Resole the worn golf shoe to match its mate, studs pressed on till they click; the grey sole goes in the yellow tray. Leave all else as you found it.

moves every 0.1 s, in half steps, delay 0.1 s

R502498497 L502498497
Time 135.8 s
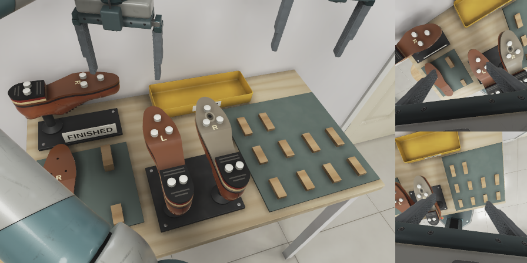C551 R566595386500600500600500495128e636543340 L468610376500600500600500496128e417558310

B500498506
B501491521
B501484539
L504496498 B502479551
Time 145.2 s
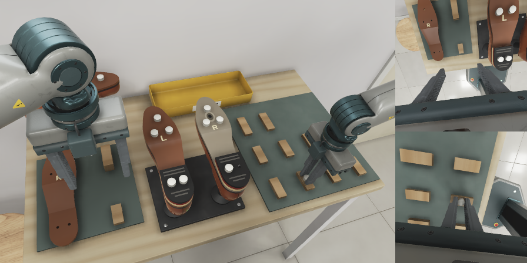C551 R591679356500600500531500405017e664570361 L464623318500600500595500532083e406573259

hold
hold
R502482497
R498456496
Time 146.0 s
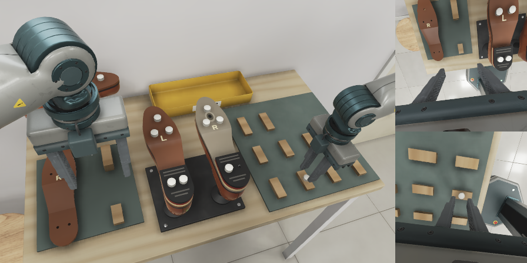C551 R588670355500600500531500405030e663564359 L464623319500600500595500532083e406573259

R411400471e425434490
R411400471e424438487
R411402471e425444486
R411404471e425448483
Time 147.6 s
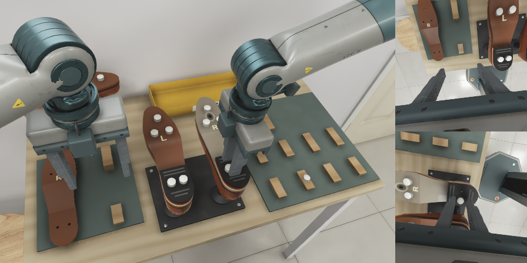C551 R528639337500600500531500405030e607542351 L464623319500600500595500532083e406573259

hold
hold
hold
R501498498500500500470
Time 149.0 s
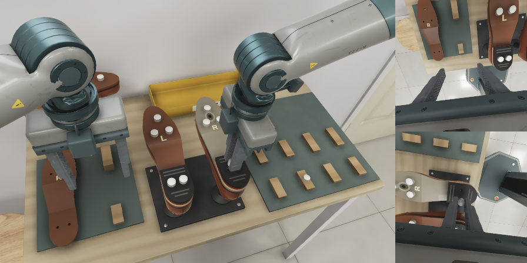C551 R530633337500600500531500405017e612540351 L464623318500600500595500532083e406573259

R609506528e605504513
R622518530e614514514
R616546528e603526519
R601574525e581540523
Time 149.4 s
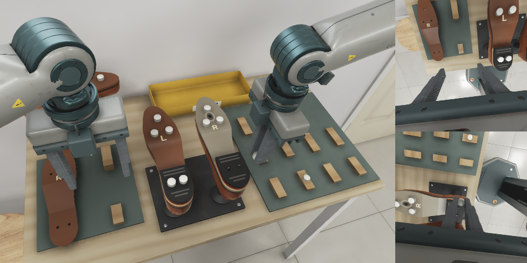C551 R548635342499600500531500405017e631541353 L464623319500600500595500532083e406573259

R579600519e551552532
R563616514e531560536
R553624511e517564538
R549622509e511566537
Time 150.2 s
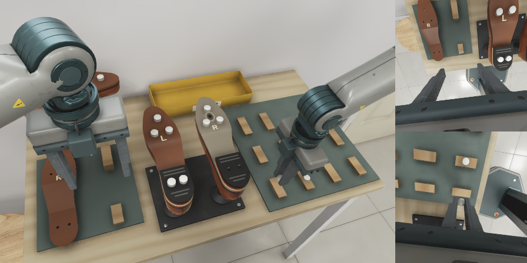C551 R568671348500600500531500405017e639560363 L464623319500600500595500532083e406573259

R507544500e494530515
R506540499e491530513
R503526499e493520510
hold
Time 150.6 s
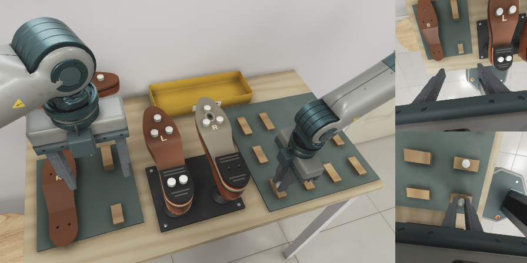C551 R569678348500600500531500405017e638564365 L464623318500600500595500532083e406573259

R501502498
hold
hold
R501500498500498500513
hold
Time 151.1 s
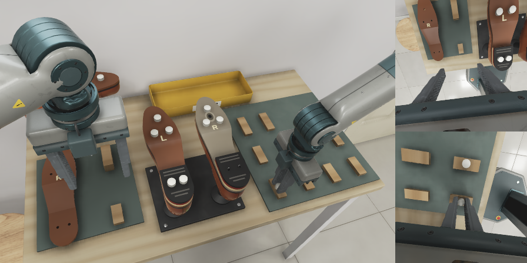C551 R569680348500600500531500405017e638565366 L464623318500600500595500532083e406573259

hold
hold
R501494498
R501472498
R497446501
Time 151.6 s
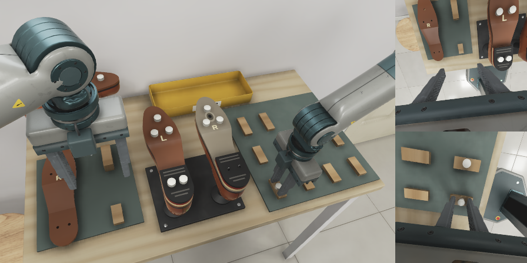C551 R569680348500600500532500405030e637565366 L464623319500600500595500532083e406573259

R484418509
R470400516e505444475
R458390522e494444474
R452388525e486448474
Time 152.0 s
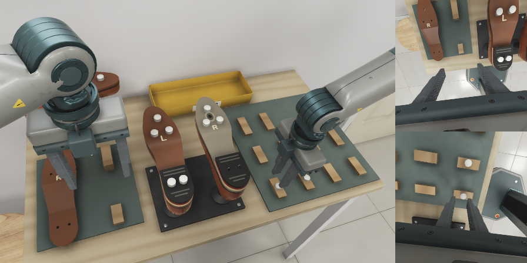C551 R567668349500600500532500405030e639558363 L464623318500600500595500532083e406573259

R450388527e482454476
R448390527e479460478
R442394533e468466483
R432404536e455474489
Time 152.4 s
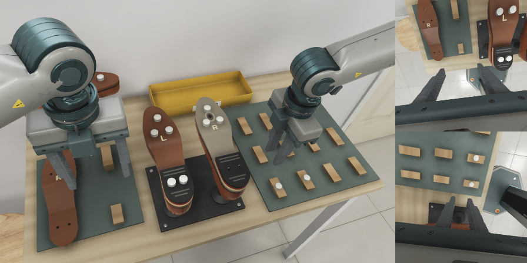C551 R556646355500600500532500405030e635548357 L464623319500600500595500532083e406573259

R419428544e432490497
R408452551e416504503 L501498498
R400476555e404518510
R400492555e401526510
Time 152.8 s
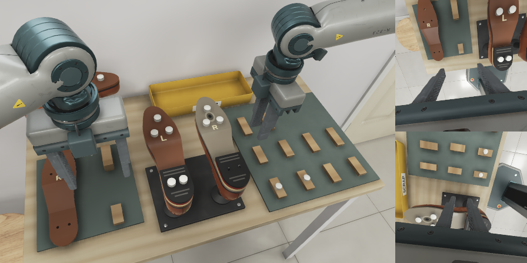C551 R544635362500600500532500405030e626546357 L464623318500600500595500532083e406573259

R413504547
R432510536
R457520524
R475526515
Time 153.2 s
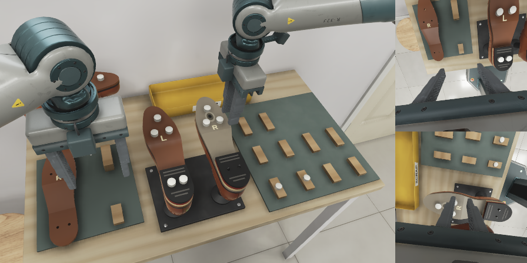C551 R528635371501600499532499405030e611551358 L464623319500600500595500532083e406573259

R488534507
R496534502
R500524500
hold
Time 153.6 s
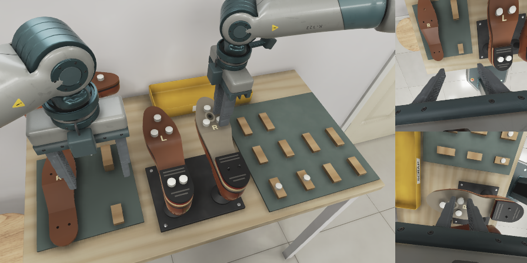C551 R524641373500600500532500405030e607555360 L464623319500600500595500532083e406573259

hold
hold
R504498498499502502470
hold
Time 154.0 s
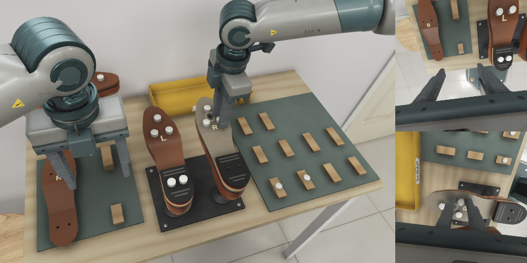C551 R524642373500600500532500405028e607555360 L464623318500600500595500532083e406573259

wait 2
R502496497
R502480497
R504462498
R508446498
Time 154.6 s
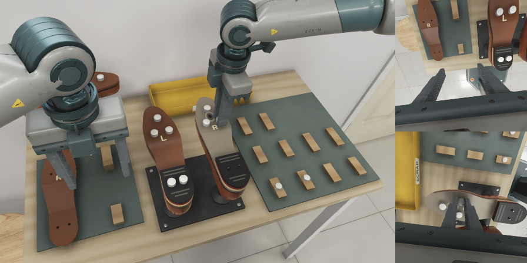C551 R524641373500600499531499405017e607555360 L464623319500600500595500532083e406573259

R520444499
R544466506e535480495
R574486512
R603508516
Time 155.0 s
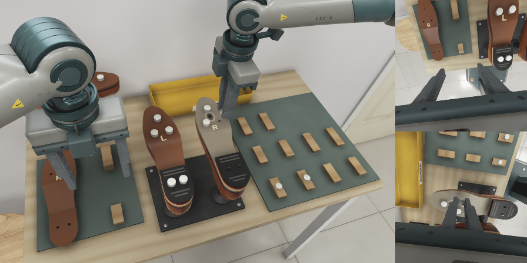C551 R529633373500600500531500405017e614551358 L464623318500600500595500532083e406573259

R617524516
R615548515
R608568515
R599584514e576538515
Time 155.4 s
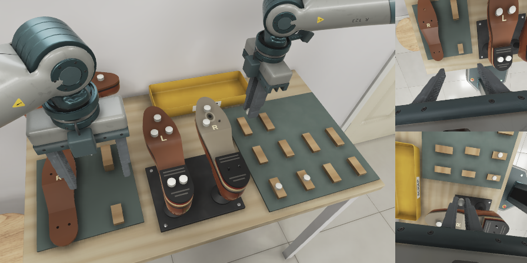C551 R545637376499600500531500405017e628552360 L464623319500600500595500532083e406573259

R593590512
R590592513
R591594511
R590594513
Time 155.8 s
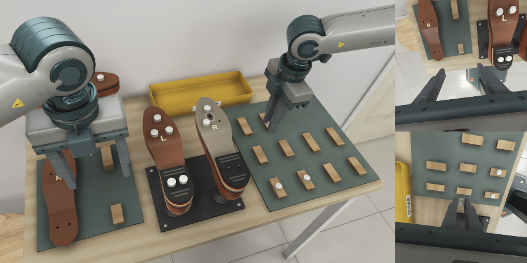C551 R563654379500600499531500405017e645561363 L464623318500600500595500532083e406573259

R587590511
R573576510e548540504
R556562506
R537550503
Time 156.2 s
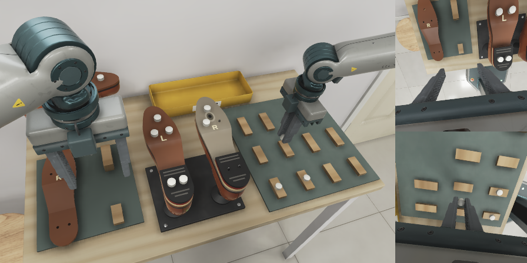C551 R576668381499600499531500405017e653568364 L464623319500600500595500532083e406573259

R523544501
R513540502
R507536500
R506526499
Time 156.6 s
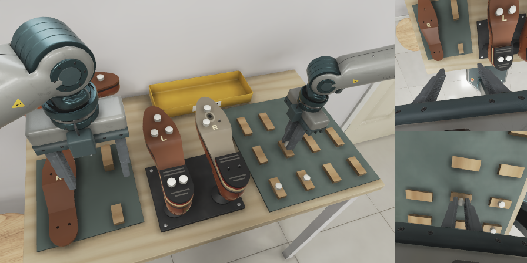C551 R581677382500600499531500405017e656572365 L464623318500600500595500532083e406573259

hold
hold
hold
hold
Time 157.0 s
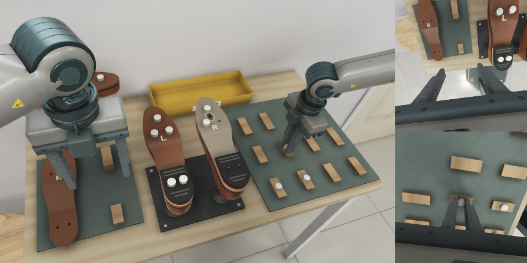C551 R581680382500600500531500405017e656574365 L464623318500600500595500532083e406573259

R501502498500500500513
hold
hold
hold
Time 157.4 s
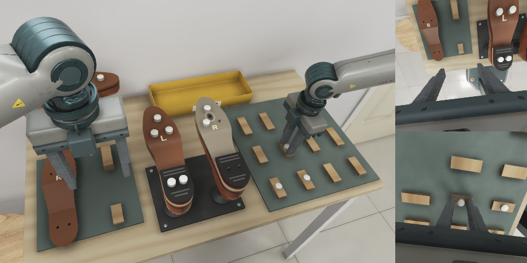C551 R581680382500600499531500405030e656575365 L464623319500600500595500532083e406573259

R499482497
R497456498
R480426494
R455406489e466446489
R428398485
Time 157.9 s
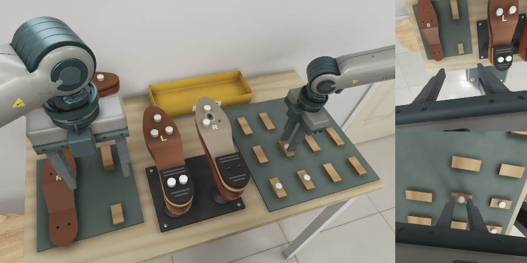C551 R580674382500600500531500405030e656571364 L464623319500600500595500532083e406573259

R413398482
R409398482
R409398482
R409400482e420448487
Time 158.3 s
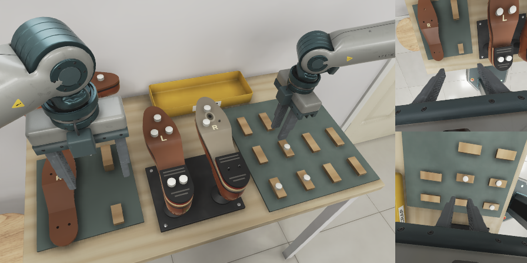C551 R566657380500600500531500405030e645561363 L464623318500600500595500532083e406573259

R405402479e416452484
R399414478e408460486
R389430475
R380452474
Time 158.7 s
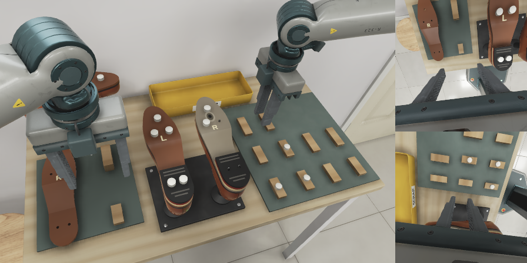C551 R547638376500600499531499405030e627551360 L464623318500600500595500532083e406573259

R373474474
R379490476
R394502479e392512488
R420512482
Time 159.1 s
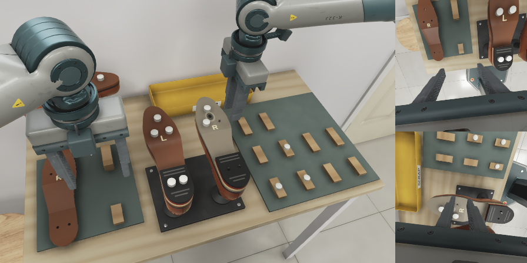C551 R526634372500600499531499405030e606552358 L464623319500600500595500532083e406573259

R448522487
R473532494
R488536497
R497532498
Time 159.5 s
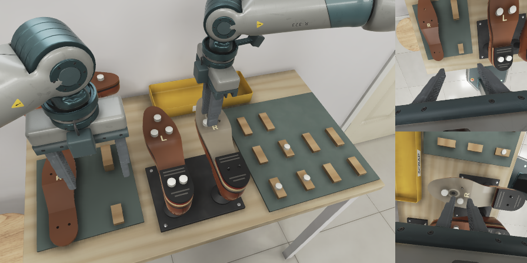C551 R516638370500600499531499405030e599555358 L464623318500600500595500532083e406572259

hold
hold
hold
hold
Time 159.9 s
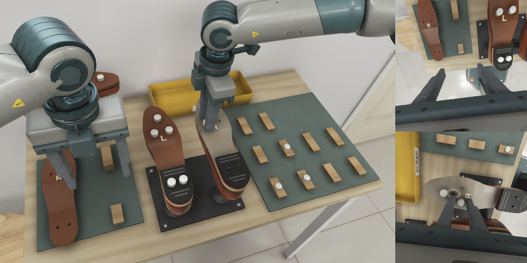C551 R516642370500600499531500405030e599556358 L464623318500600500595500532083e406573259

R503498499502500501470
hold
hold
hold
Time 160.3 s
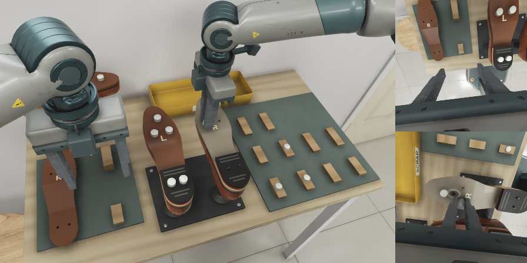C551 R516642370500600500531500405017e599556358 L464623319500600500595500532083e406573259

R504488498
R504472498
R506454499500500500500
R510442500
R527456499
R550474505
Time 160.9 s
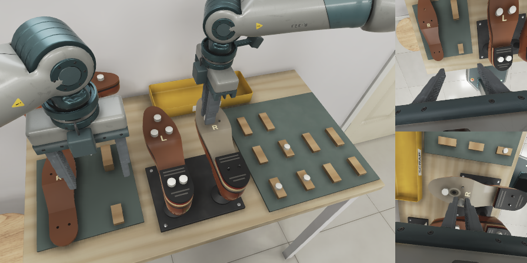C551 R517635370500600500531500405017e601552357 L464623318500600500595500532083e406573259

R581490509
R606500511e594490511
R620512511e604494510
R620528511e604504510
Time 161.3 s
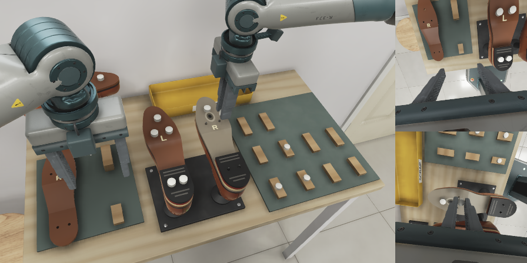C551 R528633372499600500531500405017e611551358 L464623319500600500595500532083e406573259

R607554510e588520516
R588580509
R569600505
R555612504
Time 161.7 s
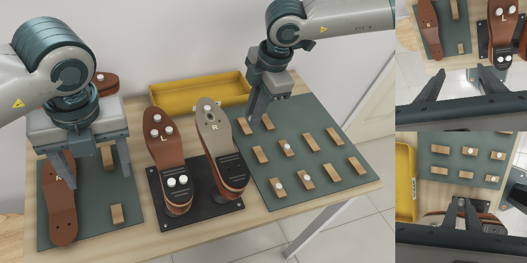C551 R548643374499600500531500405017e631555362 L464623318500600500595500532083e406573259

R548614504
R547612503e519554522
R539600502
R532582502
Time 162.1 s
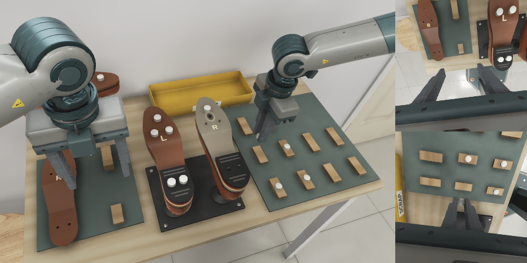C551 R556663375500600500531500405017e635564366 L464623319500600500595500532083e406573259

R522562500
R514548500
R508542498
R506540499
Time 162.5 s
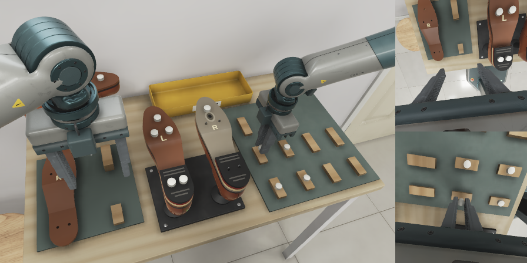C551 R559674375500600500531500405017e636569367 L464623319500600500595500532083e406573259

R504532498
hold
hold
R501502498
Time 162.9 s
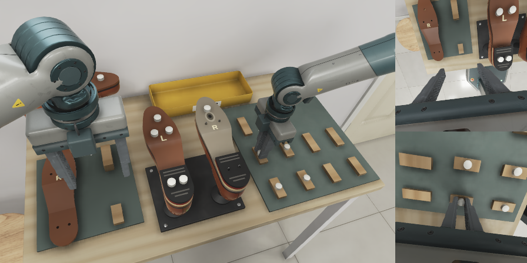C551 R560680375500600500531500405017e635572369 L464623319500600500595500532083e406573259

hold
hold
R501502498500500500513
hold
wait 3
